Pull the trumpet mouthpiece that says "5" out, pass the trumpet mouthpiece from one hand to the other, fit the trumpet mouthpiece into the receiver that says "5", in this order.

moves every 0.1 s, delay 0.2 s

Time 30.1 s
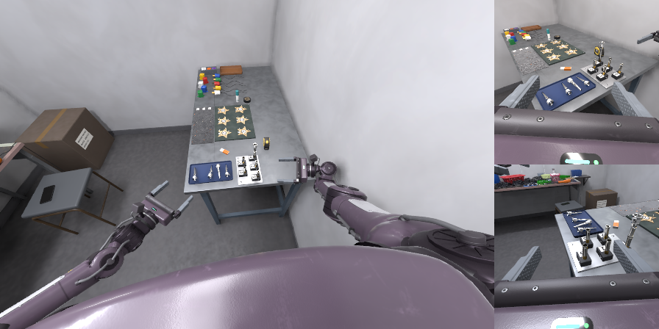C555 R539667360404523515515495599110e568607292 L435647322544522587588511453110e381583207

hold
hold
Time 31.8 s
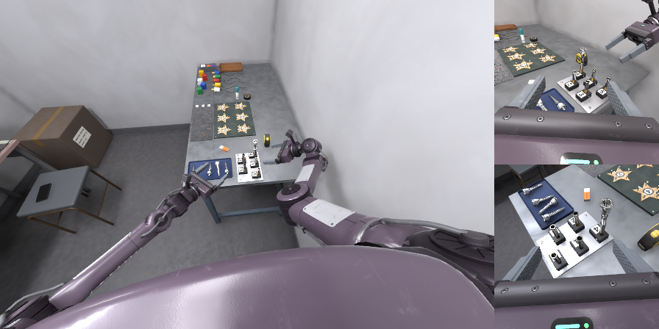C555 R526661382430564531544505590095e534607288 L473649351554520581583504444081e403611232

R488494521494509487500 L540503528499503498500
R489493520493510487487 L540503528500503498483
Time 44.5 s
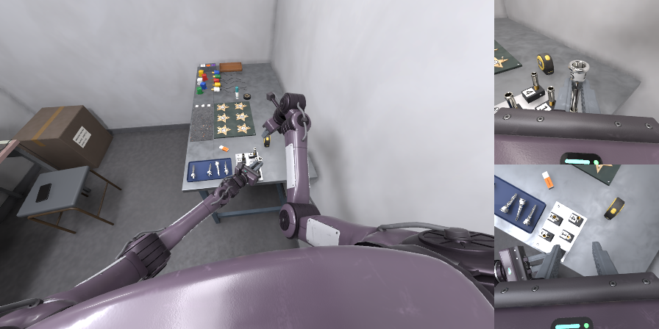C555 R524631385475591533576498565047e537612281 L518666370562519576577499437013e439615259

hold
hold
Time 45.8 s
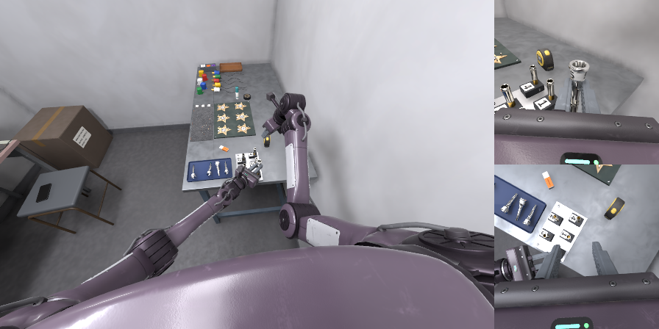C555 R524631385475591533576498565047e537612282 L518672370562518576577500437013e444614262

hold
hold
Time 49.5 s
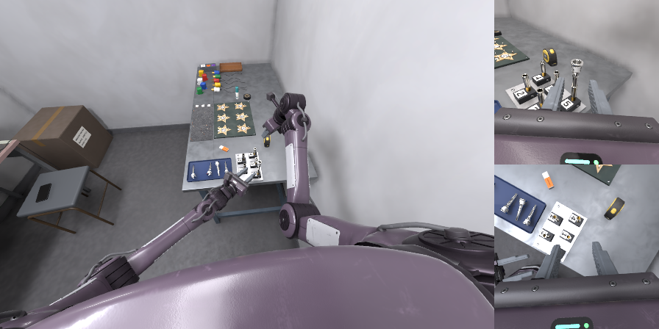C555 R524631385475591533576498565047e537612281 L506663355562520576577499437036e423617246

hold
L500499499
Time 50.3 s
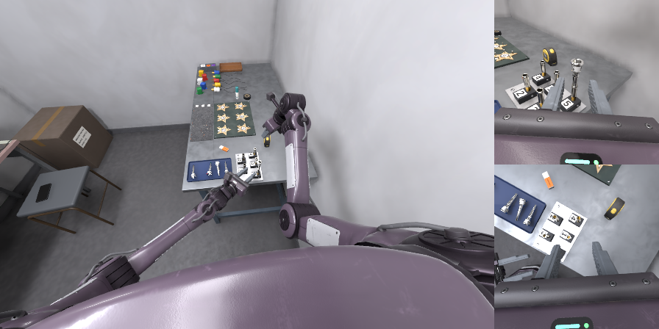C555 R524631385475591533576498565047e537612281 L506664355562520576577499437036e423617246

hold
hold
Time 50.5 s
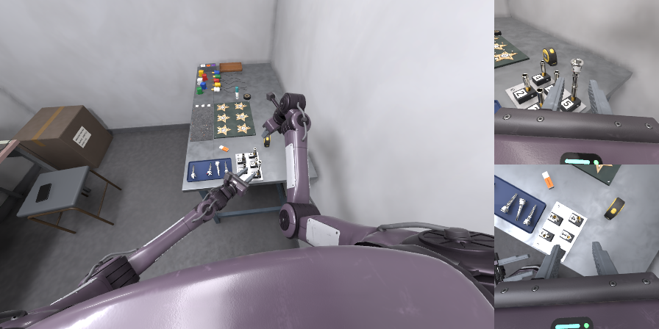C555 R524631385475591533576498565047e537612281 L506664355562520576577499437036e423617246

done
